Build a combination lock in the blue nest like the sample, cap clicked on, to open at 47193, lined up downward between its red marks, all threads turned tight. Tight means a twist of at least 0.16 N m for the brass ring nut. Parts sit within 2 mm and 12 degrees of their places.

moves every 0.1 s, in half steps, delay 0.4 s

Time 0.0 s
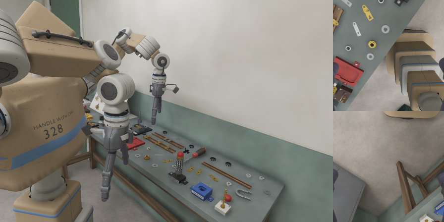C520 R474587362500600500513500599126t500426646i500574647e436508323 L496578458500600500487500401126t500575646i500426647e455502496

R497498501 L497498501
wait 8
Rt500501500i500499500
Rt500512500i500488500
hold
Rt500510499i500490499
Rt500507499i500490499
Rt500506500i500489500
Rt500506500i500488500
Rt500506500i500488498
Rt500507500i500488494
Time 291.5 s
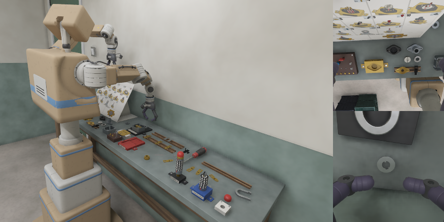C520 R481634583504600505421500561033t500475630i500525631e462544529 L405563618500600500572500430126t500575646i500426647e351492611

R498518494500518500500
R500538494500534500500
R500544494500536500500
R500540494502530499500
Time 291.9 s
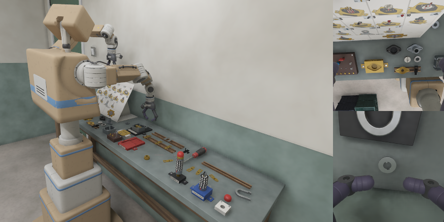C520 R481633582504600505421500561033t500475630i500525631e463544529 L405563618500600500572500430126t500575646i500426647e351492611

R498528494502516499500
R498516494
hold
hold
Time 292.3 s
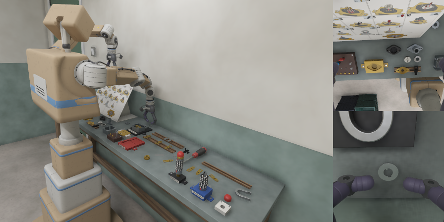C520 R481640582505600504434500575033t500475630i500525631e458551531 L405563618500600500572500430126t500575646i500426647e351492611

hold
R498498494t500504500i500495500
R500496494
R500498494t500504500
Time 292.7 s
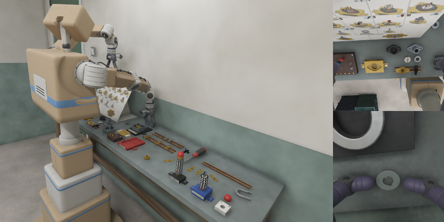C520 R481645583505600504439500579032t500475630i500524630e454556531 L405563618500600500572500430126t500575646i500426647e351492611

R498500492t500503500i500497500
hold
Rt500498500
Rt500500499i500495498
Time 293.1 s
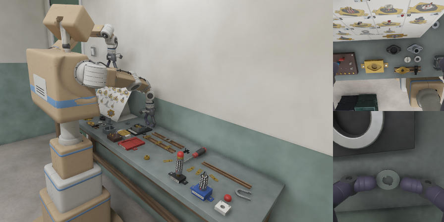C520 R482645583505600504439500579025t500479630i500521630e454556532 L405563618500600500572500430126t500575646i500426647e351492611

hold
Rt500502500i500495499
Rt500503500
R500494492500502500500
R500476492e518476497
R500448492e533452493
R498420492
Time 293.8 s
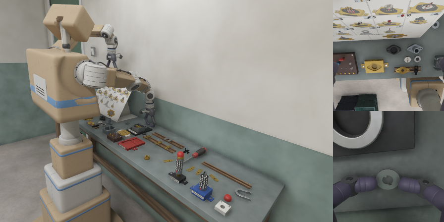C520 R482645583505600504439500579023t500479629i500519630e454556532 L405563618500600500572500430126t500575646i500426647e351492611

R498400492500498500500
R499392488500496500500
R505392478498488501500
R522410451496464501500e547422459
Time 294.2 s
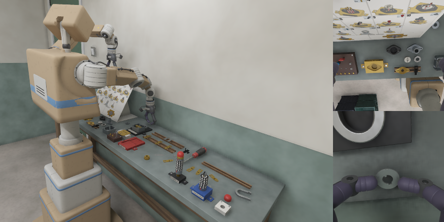C520 R482638583506600504440500580023t500479630i500518630e458551531 L405563618500600500572500430126t500575646i500426647e351492611

R540428423494440502500
R553458401494422502500
R559484393494412502500
R562496391492408502500
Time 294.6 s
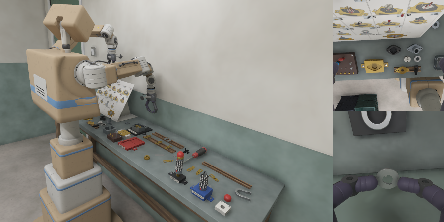C520 R483616581506600504434501575023t500479630i500518630e466535527 L405563618500600500572500430126t500575646i500426647e351492611

R564498388492404502500
R559500393495408503500e543492418
R559500393497408503500e541506419
R561498393497406503500e533512423
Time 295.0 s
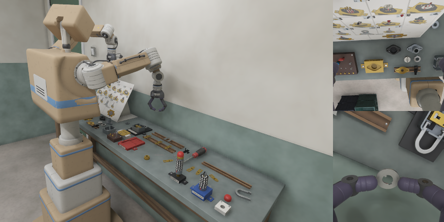C520 R495609561504600504403503525023t500479630i500518630e481521510 L405563618500600500572500430126t500575646i500426647e351492611

R561498395499406502500e526512425
R561498395499406502500e519510431
R559498395498406501500e513508439
R559498395501404502500e509506446
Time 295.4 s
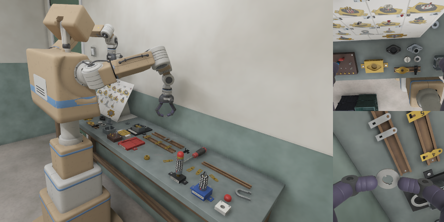C520 R508609538500600502409500459023t500479630i500518630e492518490 L405563618500600500572500430126t500575646i500426647e351492611

R557498396501406502500e507510455
R555496403501412502500e503508466
R551498410501418502500e503512479
R537496435501438502500e502510491
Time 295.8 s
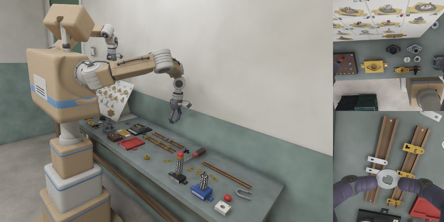C520 R522610515497600500456499410023t500479630i500518630e496520473 L405563617500600500572500430126t500575646i500426647e351492611

R521496455501458502500
R508496477500478500500
R500496494
hold
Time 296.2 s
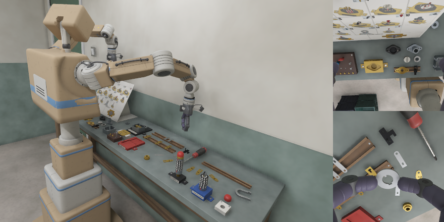C520 R534610495494600499516500401023t500479630i500518630e497522463 L405563617500600500572500430126t500575646i500426647e351492611

hold
hold
hold
R494496502
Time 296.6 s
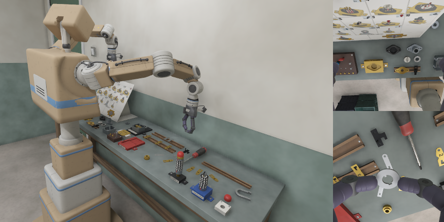C520 R536610491494600499530501405023t500479630i500518630e497523462 L405563618500600500572500430126t500575646i500426647e351492611

R493496504
R495496503
hold
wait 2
B498497500
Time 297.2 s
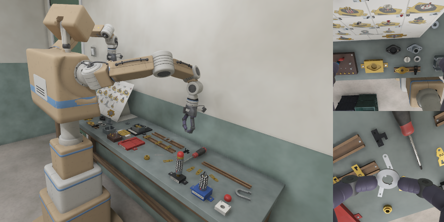C520 R536610492494600499530500404023t500479630i500518630e497522462 L405563617500600500572500430126t500575646i500426647e351492611

B493491500
B487484500
R497498495 B482477500
B477470500
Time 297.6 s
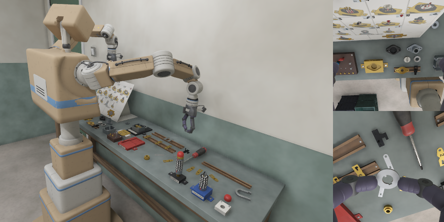C520 R536610492494600499530500404023t500479630i500518630e497522463 L405563617500600500572500430126t500575646i500426647e351492611

B473465500
B470461499
B467458499
B465455500
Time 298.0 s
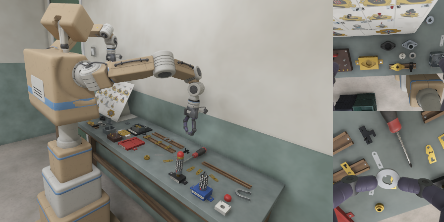C520 R537609483494600498529500404023t500479630i500518630e498522454 L406563608500600500572500430126t500575646i500426647e352492603

B465455500
B465455499
B465455499
B468459500
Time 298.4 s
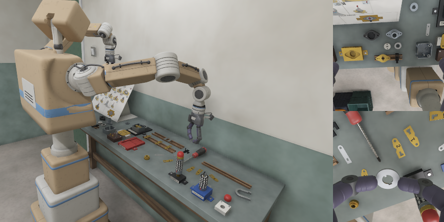C520 R540610461494600499529500404023t500479630i500518630e501522434 L410563586500600500572500430126t500575646i500426647e355492583

B472463500
B474466500
B479473499
B483479499
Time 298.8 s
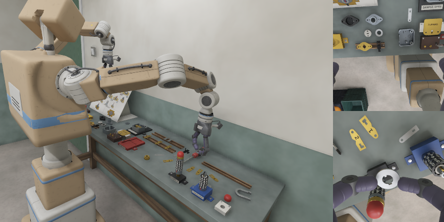C520 R544610436494600499529501404023t500479630i500518630e504523410 L413562562500600500572500430126t500575646i500426647e359492559

B489486500
B495492500
hold
hold
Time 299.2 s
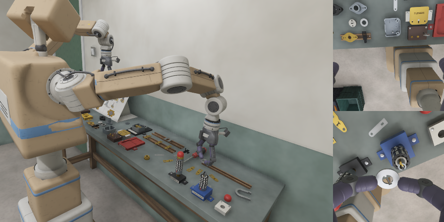C520 R546610420494600499529501404023t500479630i500518630e507522392 L416562545500600500572500430126t500575646i500426647e361492541

hold
hold
hold
hold
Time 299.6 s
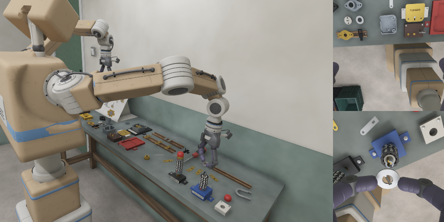C520 R546610417494600499529500404023t500479630i500518630e508522388 L417563543500600500571500430126t500575646i500426647e362492536

hold
R499498498
R503500497
R501500498
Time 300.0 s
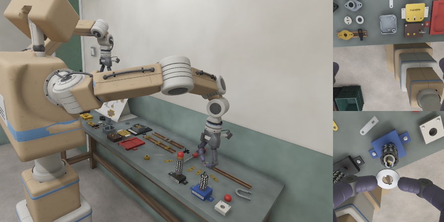C520 R546610416494600499529501404023t500479630i500518630e508523387 L416562542500600500571500430126t500575646i500426647e362492536

Rt500504498i500495498
hold
hold
L496498499
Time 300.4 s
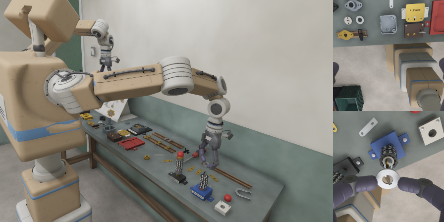C520 R547610416494600499529501404023t500479630i500518630e508523388 L416563542500600500571500430126t500575646i500426647e362492536

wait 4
R495496497
hold
hold
hold
R496516501498498501500
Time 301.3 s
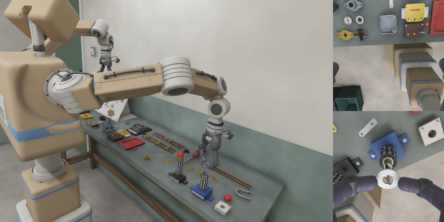C520 R547610416494600499529500404023t500479630i500519630e508523388 L416562542500600500571500430126t500575646i500426647e362492536

R496534501497498503500
R496536501
R496526501499500502500e505528519
R494514500e504522514
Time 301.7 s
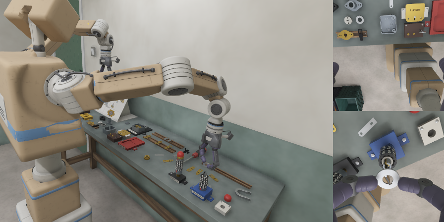C520 R547611416494600499529500404023t500479630i500519630e508523388 L416562542500600500571500430126t500575646i500426647e362492536

R494504500
R496498499
R498498499
hold
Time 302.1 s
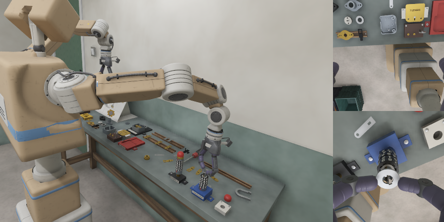C520 R547618416491600497530499405023t500479630i500519631e509528391 L416563542500600500571500430126t500575646i500426647e362492536

R496498501
hold
R494496500
R493496498
R495496495
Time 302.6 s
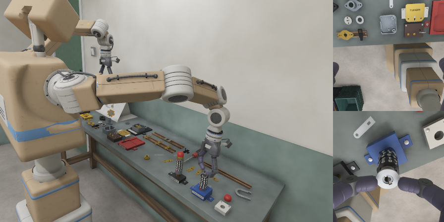C520 R547619416492600497530499405023t500479630i500519630e509529391 L416562542500600500571500430126t500575646i500426647e362492536

R497496497
R498496499
R499496502
R497496503
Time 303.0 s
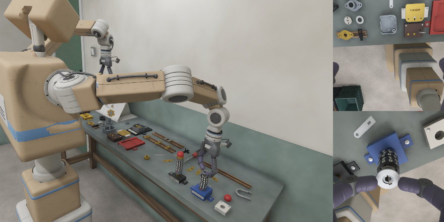C520 R547619416492600497530499405023t500479630i500519631e509529391 L416562542500600500571500430126t500575646i500426647e362492536

hold
R493498498
hold
R496496499
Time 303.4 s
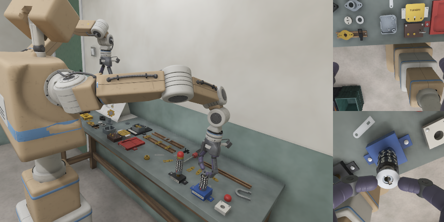C520 R547619416492600497530499405023t500479630i500519631e509529391 L416562542500600500571500430126t500575646i500426647e362492536

hold
hold
R496502499
R496508499
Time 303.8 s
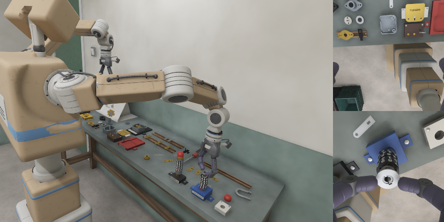C520 R547619416492600497530499405023t500479630i500519631e509529391 L416562542500600500571500430126t500575646i500426647e362492536

R496510499
R496512499
R496510499
R496508499
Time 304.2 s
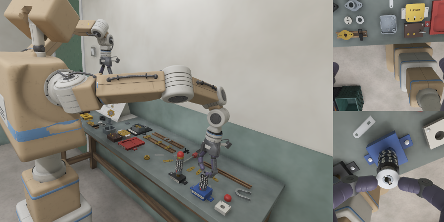C520 R547620416492600497530499405023t500479630i500519631e509529391 L416562542500600500571500430126t500575646i500426647e362492536

hold
Ri500494498
Rt500503499
hold
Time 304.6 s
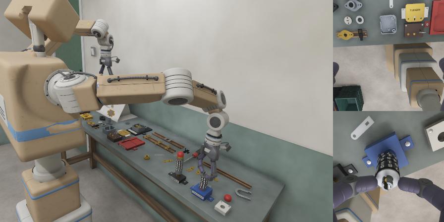C520 R547623416492600497530499405023t500479630i500519631e509531391 L416562542500600500571500430126t500575646i500426647e362492536

hold
Rt500502499i500497499
Rt500500499i500499500
Rt500498500i500502500
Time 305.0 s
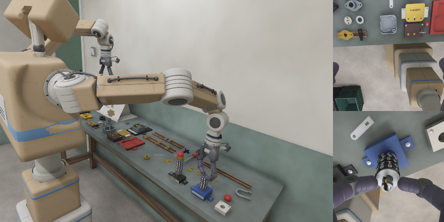C520 R547623416492600497530499405022t500479630i500518631e509531391 L416562542500600500571500430126t500575646i500426647e362492536

Rt500496500i500504500
hold
Ri500504500
hold
hold
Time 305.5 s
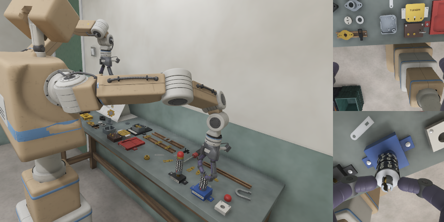C520 R547623416492600497530499405023t500478630i500519630e509531391 L416563542500600500571500430126t500575646i500426647e362492536

Rt500501500
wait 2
R496474499t500497500i500504500
R493448504
R480430520499504498500
R463424541499510498500
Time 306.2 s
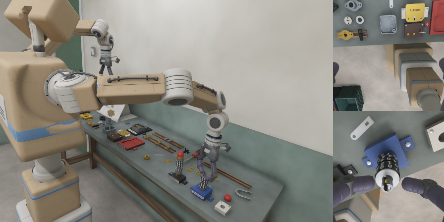C520 R547623416492600497530499405030t500476630i500523630e509531391 L416562542500600500571500430126t500575646i500426647e362492536

R440446570499516498500
R423476593499522498500
R418494603498524499500e495490551
R414498606499524498500
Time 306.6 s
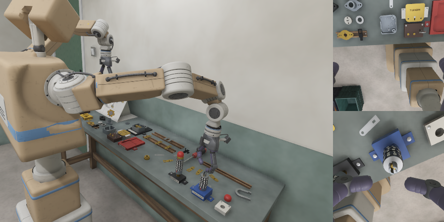C520 R545613419493600497528499404037t500473630i500527630e509526390 L416562542500600500571500430126t500575646i500426647e362492536

R414500604501524498500
R414500604501526498500e484494579
R415498606501526498500e476492589
R416496605501526498500
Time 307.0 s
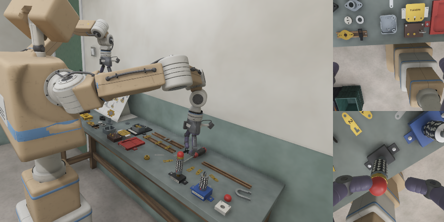C520 R530608439494600497513498401037t500473630i500527630e507522395 L416562542500600500571500430126t500575646i500426647e362492536

R416498603501524498500
R415498606501524498500e450500600
R416498603501524498500e438498601
R416498603501526496500
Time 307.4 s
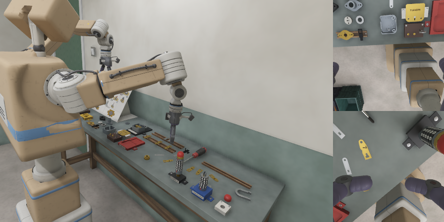C520 R513608461497600498495498400037t500473630i500527630e504520410 L416563542500600500571500430126t500575646i500426647e362492536

R425498591503522497500
R436498579503518497500
R455498556502514499500
R468498535502510499500
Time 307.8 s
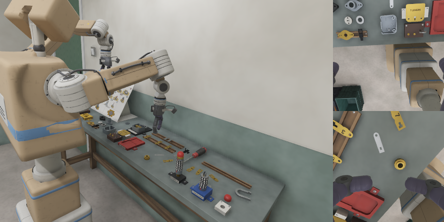C520 R495608484498600498477498403037t500473630i500527630e494520431 L416562543500600500571500430126t500575646i500426647e362492536

R485498514
hold
hold
hold
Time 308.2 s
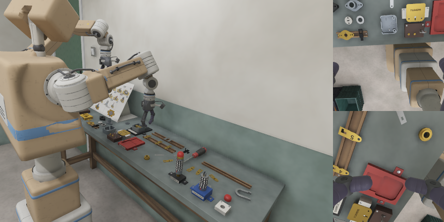C520 R483609500500600499464499407037t500473630i500527630e480523447 L416563543500600500571500430126t500575646i500426647e362492536

hold
hold
R500498494
R502498493
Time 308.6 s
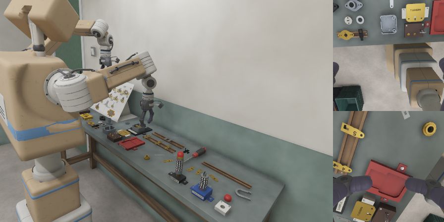C520 R482609501500600500463500407037t500473630i500527630e478524449 L416563543500600500571500430126t500575646i500426647e362492536

hold
hold
R498498494
B501503500
B504511500
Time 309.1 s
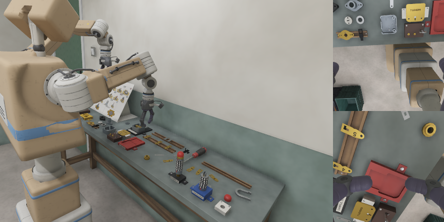C520 R482609501500600500463500407037t500473630i500527630e478524448 L416563543500600500571500430126t500575646i500426647e362492536

R498498499 B507521500
B511530500
B514539500
B517548501
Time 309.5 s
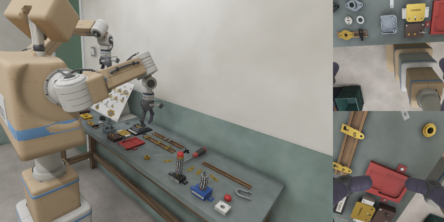C520 R482609501500600500463500407037t500473630i500527630e479524448 L416562543500600500571500430126t500575646i500426647e362492537

B519554501
B520558500
B521562500
B523565501
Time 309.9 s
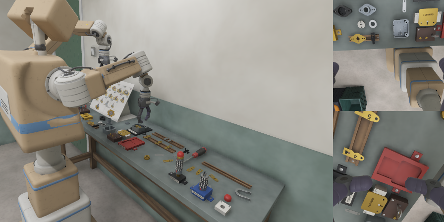C520 R475609515500600500464500407037t500473630i500527630e472524460 L409563557500600500572500430126t500575646i500426647e356492548

B523565501
B523564501
B521561500
B519555500
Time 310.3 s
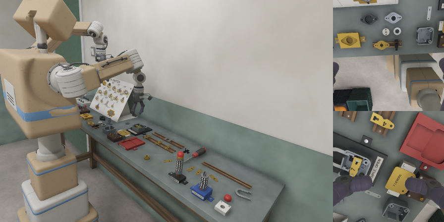C520 R463609539500600500464500407037t500473630i500527630e461524483 L397562581500600500572500430126t500575646i500426647e345492571

B517548501
B515541501
B511533500
B508525500
